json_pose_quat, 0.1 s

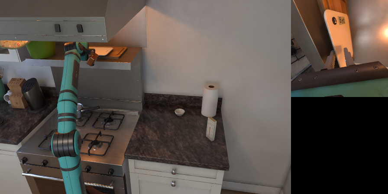R 453 599 523, 63 64 -43, 31 30 90, 28. Camera -38 -843 992, 47 74 -48, 83 -55 -4
{"arm": {"position": [0.453, 0.599, 0.523], "rotation": [0.200, 0.322, 0.782, 0.495], "gripper": 0.028}}

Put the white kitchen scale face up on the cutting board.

{"arm": {"position": [0.465, 0.611, 0.529]}}
